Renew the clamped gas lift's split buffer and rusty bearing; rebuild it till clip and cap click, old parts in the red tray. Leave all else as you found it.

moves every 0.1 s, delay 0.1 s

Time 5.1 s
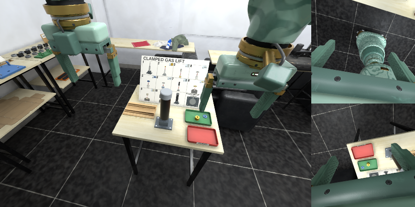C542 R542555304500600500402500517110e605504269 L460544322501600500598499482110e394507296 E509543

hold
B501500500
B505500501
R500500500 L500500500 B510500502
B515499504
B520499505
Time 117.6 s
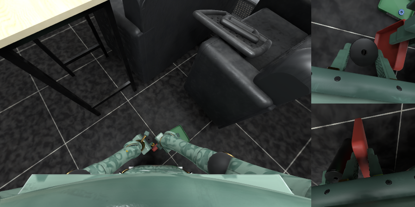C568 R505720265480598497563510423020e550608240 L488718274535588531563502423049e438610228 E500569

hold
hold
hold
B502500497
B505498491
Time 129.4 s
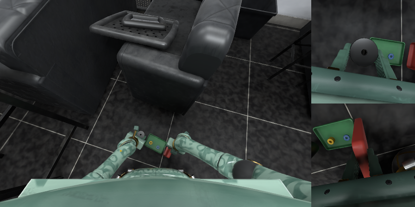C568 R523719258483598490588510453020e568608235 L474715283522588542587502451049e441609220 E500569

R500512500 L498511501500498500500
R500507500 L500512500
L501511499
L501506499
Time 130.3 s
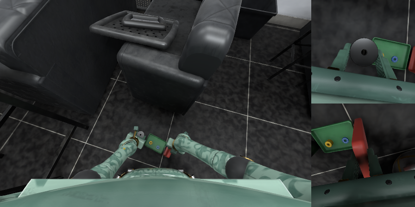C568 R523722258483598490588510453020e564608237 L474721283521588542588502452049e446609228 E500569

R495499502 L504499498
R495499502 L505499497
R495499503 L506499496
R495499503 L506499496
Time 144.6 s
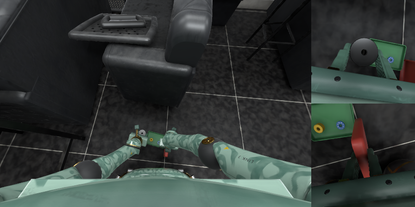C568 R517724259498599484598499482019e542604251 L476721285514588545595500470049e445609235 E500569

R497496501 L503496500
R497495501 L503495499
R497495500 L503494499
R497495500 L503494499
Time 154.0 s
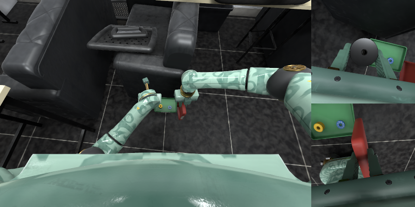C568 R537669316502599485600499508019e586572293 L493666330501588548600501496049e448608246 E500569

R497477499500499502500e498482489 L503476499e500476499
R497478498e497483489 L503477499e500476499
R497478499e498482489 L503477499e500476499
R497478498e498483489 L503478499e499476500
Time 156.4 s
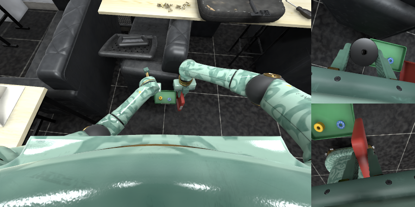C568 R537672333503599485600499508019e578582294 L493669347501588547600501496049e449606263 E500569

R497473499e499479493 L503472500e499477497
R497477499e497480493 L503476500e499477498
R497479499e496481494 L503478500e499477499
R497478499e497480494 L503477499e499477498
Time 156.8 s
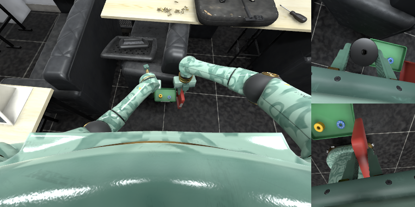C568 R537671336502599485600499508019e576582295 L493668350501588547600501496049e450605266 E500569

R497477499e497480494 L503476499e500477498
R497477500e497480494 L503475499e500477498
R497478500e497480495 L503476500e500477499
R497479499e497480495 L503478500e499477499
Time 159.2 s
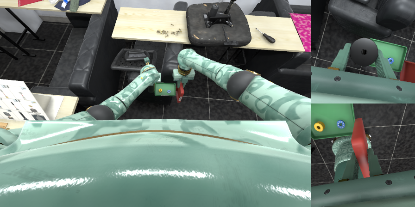C568 R537672347502599484600499508019e565584298 L493669362501588547600501496049e452600278 E500569

R496477499e498479497 L503476500e499478499
R496477500e497479498 L503476500e499478499
R497477500e498480498 L504476500e499478499
R497478499e498480497 L504476499e499478499
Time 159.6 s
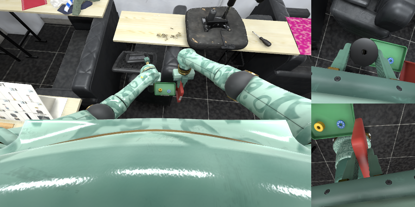C568 R537672348502599484600499508019e564585298 L493669362501588547600501496049e452600279 E500569

R497480499e495480498 L504478499e499477500
R497484499e493480498 L504482499e500478501
R496488499e496486498 L503486500e500485500
R496491500e499494498 L503490500e499492500
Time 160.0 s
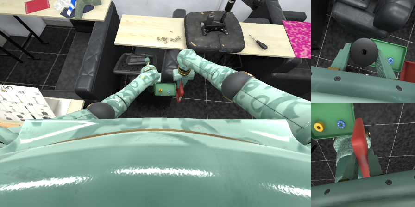C568 R537674348502599484600499508019e561585298 L493671363501588547600501496049e453599280 E500569

Le498498500
R497497500
hold
hold
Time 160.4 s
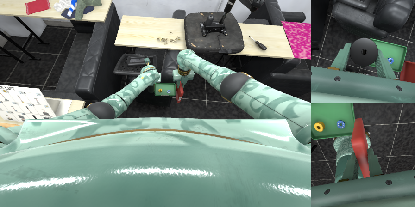C568 R537674348503599484600499508019e561586297 L493671363501588547600501496049e453599280 E500569

B499500500
B496502500
B490505499
L503496499 B482508499
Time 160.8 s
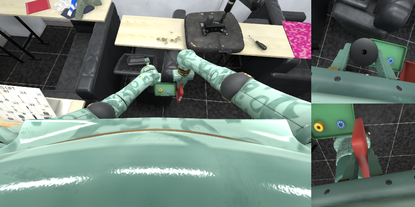C568 R537674348502599484600499508019e560586296 L493672362501588547600501496049e452599279 E500569

B475511499
B469514499
B464517498
B459520498
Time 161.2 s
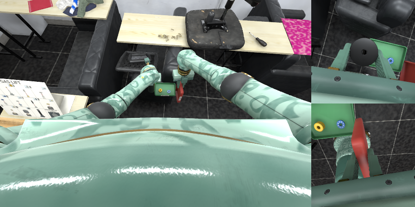C568 R537674348502599484600499508019e561586297 L493671363501588547600501496049e453599280 E500569

B454522498
B450523498
B447524497
B445525497
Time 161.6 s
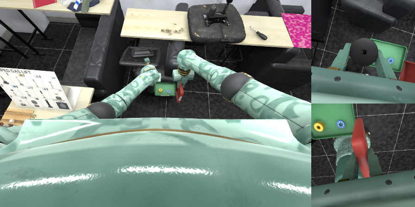C568 R537674348503599484600499508019e561586297 L493671363501588547600501496049e453599280 E500569

B443526497
B443527498
B444527498
B445525497
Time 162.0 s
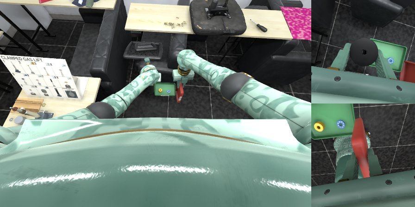C568 R537674348503599484600499508019e561586298 L493671363501588547600501496049e453599280 E500569

B447524497
B450523498
B454521498
B459519498
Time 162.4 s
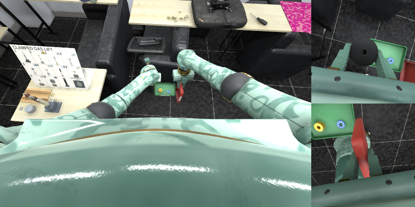C568 R537674348502599485600499508019e561586298 L493671363501588547600501496049e453599280 E500569

B464517498
B470514499
B477511499
B483508499
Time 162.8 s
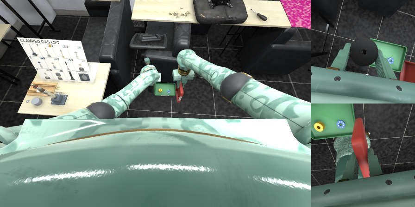C568 R538674349503599485600499508019e561586298 L493671363501588547600501496049e453599281 E500569

B490504499
B496502500
B499504500
B499508500
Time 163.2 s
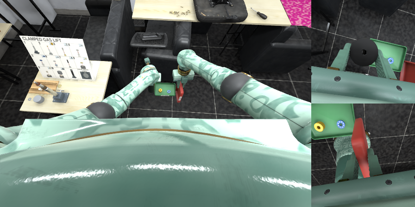C568 R537674348502599484600499508019e560586297 L493671363500588547600501496049e452599280 E500569

B499513500
B498518499
B497524499
B496528499
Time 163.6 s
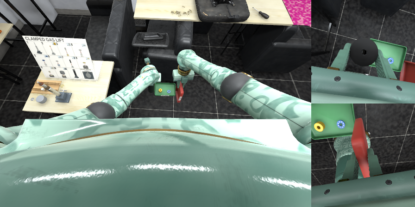C568 R537674348502599484600499508019e561586297 L493671363501588547600501496049e453599280 E500569

B495532499
B494537498
B494541498
B494544498
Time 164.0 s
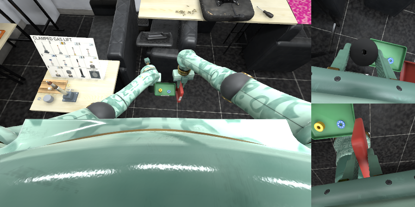C568 R537674348502599484600499508019e560586297 L493671363501588547600501496049e452599280 E500569

B493547499
B492550499
B492552498
B492553498
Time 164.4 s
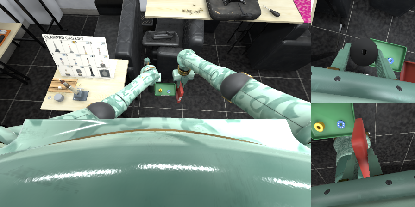C568 R537674348502599484600499508019e561586297 L493671363501588547600501496049e453599280 E500569

B492555498
B492556498
B492556498
B492556498
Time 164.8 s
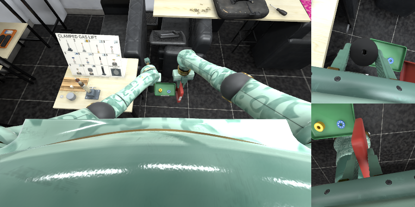C568 R537674348503599484600499508019e561586297 L493671363501588547600501496049e453599280 E500569

B492556498
B492554498
B492552498
B492551498
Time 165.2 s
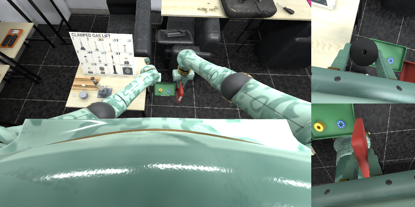C568 R538674348503599484600499508019e561586297 L493671363501588547600501496049e453599280 E500569

B493549498
B493545498
B494541498
B494538499
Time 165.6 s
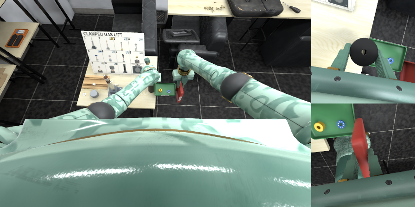C568 R538674348503599484600499508019e561586297 L493671363501588547600501496049e453599280 E500569

B495534499
B496530499
B496525499
B497521499
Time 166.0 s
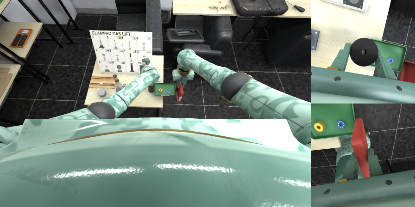C568 R538674348503599484600499508019e561586297 L493671363501588547600501496049e453599280 E500569

B498516499
B498510500
B499505500
hold
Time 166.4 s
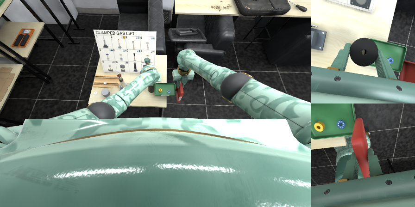C568 R538674348503599484600499508019e561586297 L493671363501588547600501496049e453599280 E500569

hold
hold
hold
hold
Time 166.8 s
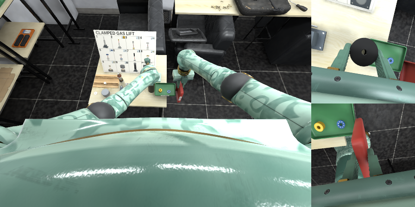C568 R537674348502599484600499508019e561586297 L493671363501588547600501496049e453599280 E500569

B502502500
B506507500
B512513500
B517518500
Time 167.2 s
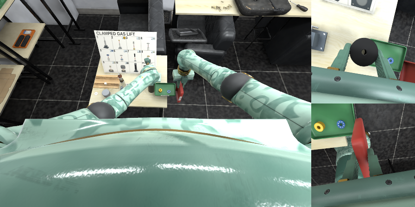C568 R537674349502599485600499508019e560586298 L493671363500588547600502496049e452599281 E500569

B521522500
B524525500
B526526500
B525526500
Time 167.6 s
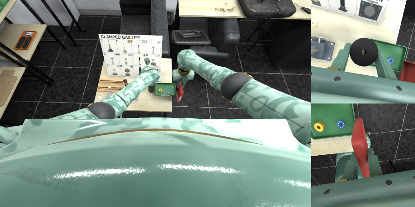C568 R537674348502599484600499508019e561586297 L493671363501588547600501496049e453599280 E500569

B522524500
B519520500
B515515500
B509510500
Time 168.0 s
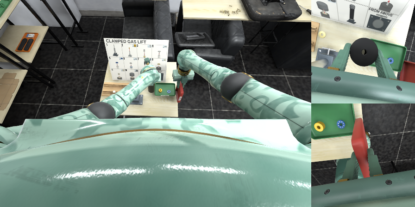C568 R538674348503599484600499508019e562586297 L493671362501588547600501496049e454599280 E500569

hold
hold
hold
hold
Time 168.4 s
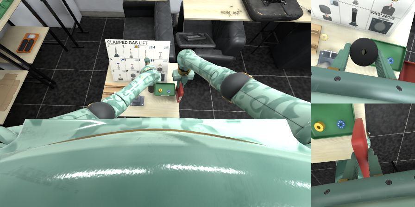C568 R537674348502599485600499508019e561586298 L493671363501588547600501496049e453599280 E500569

hold
hold
hold
hold
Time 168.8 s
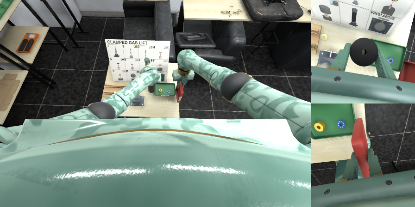C568 R537674348502599484600499508019e561586297 L493671363501588547600501496049e453599280 E500569

R497502500e499506498 L503500500e498504499
R496509500e496516496 L503508500e497512499
R496517499e496525494 L503515500e497520499
R496519500e498528494 L503518500e497523498
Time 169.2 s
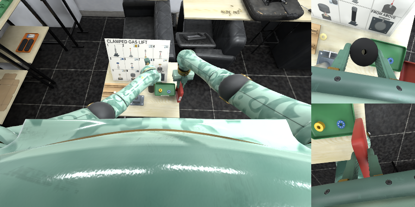C568 R537674348503599484600499508019e559587296 L493672362501588547600501496049e453599280 E500569

R497515500e498523495 L504513500e498519498
R497507500e498514496 L504505500e498510499
Re498505497 Le498503500
L503497500
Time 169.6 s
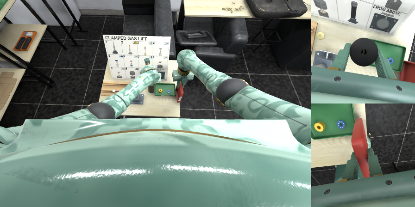C568 R537674348503599484600499508019e558589294 L493671362500588547600501496049e453599280 E500569

hold
hold
hold
hold
R497500500e500503499 L504499500
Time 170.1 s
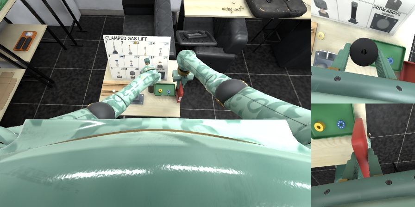C568 R537674348502599484600499508019e558589294 L493671362501588547600501496049e453599280 E500569

R497501500e499505499 L504500500
R497502500e499506499 L504501499
R497502500e500506499 L504501499e498506498
R497504500e500507499 L504503499e498507499
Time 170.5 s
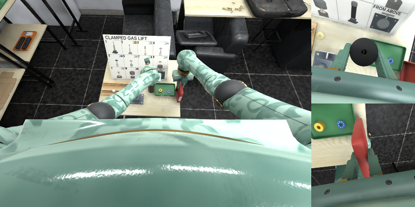C568 R537674348503599484600499508019e557590294 L493671362501588547600501496049e453599280 E500569

R497504500e500507499 L504503500e499506499
R497504499e500507499 L503502500e499506499
R500499500500500500500e500499500 L500497499500500500500e499499499
hold
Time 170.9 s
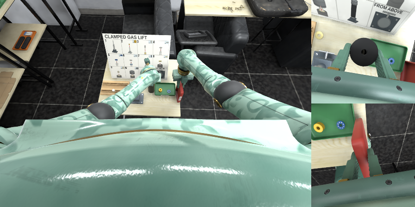C568 R537673348503599485600498508019e557590293 L493671362500588547600502496049e453599280 E500569

hold
hold
hold
R506496499 L497493498
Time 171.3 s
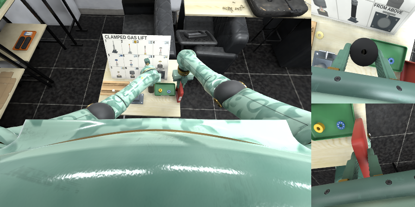C568 R537674348503599484600499508019e557590293 L493671362500588547600501496049e452599280 E500569

R511491499 L494488496
R515481499 L494482490
R514472498 L496478482
R513470496500500503500 L498481471501504500500
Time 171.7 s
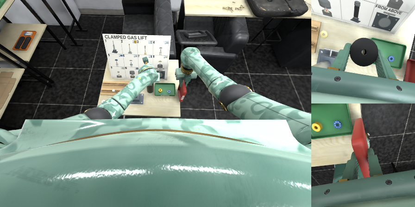C568 R543667348502599485600499508019e564593289 L491665358501589546600501496049e449603273 E500569

R510472494499500507500 L498489461501508500500
R506479493499501512500 L497495455500510500500
R502486494499501516500 L496497453500511499500e474511464
R500489494498501519500 L494498453500511499500e470508465
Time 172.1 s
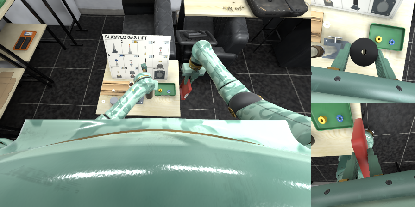C568 R545658345487598485599514507019e572596284 L490662341508588546599501483049e440609258 E500569

R500487493498502520500 L491498455500512500500e468505468
R501486492499502520500 L487498465500514500500
R501485491499501520500 L482499476500517500500
R501485492499501520500 L477499486500519500500
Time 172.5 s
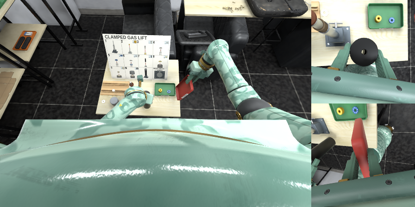C568 R546652343459590484591542505019e578597280 L484661326517588544593500464049e425610249 E500569

R501484493499501520500 L474499493500520500500
R502484492499502520500 L471499497501520500500
R502484491499502520500 L470499498501520500500
R503484491499501520500 L469499499500520501500
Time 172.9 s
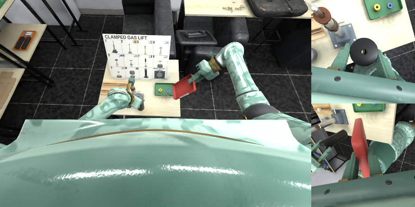C568 R546646339435575484575566503019e583598275 L473662324529588538579500439049e406604251 E500569

R502483492499501520500 L469499499500520501500
R502483492499501520500 L471500500500520500500
R503483492499501520500 L473500500500520500500
R504483492499501520500 L472501501500520500500
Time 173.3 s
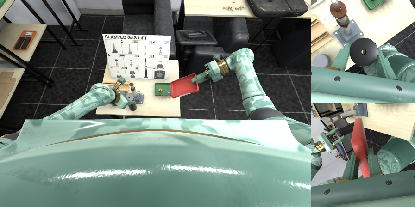C568 R547639336417553485553585502019e586598273 L461662324539588528559500419049e392595256 E500569

R504483491499501520500 L471502502500520501500
R504483491499501520500 L471503503500519501500
R504482492499501520500 L474504504500519500500
R505482492499501520500 L478507503500516500500
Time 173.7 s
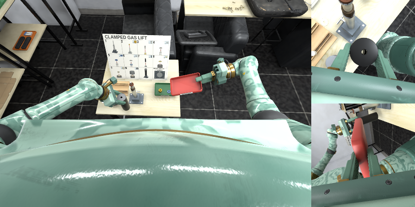C568 R549632333405527486527596500019e588598271 L450663325545588516534500406049e385588262 E500569

R505482492499501519500 L483511502500513500500
R504485493499501516500 L491515501500507501500
R503489495499501512500 L496515500
R502494497500500507500 L499510499
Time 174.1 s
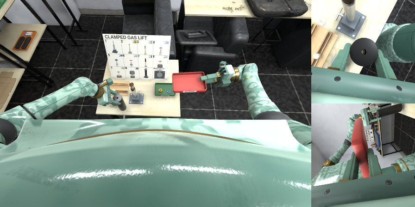C568 R551626330401504488505600499019e589598270 L445669326546588511523500403049e387588264 E500569

R501497499500500503500
hold
hold
hold
L500500500
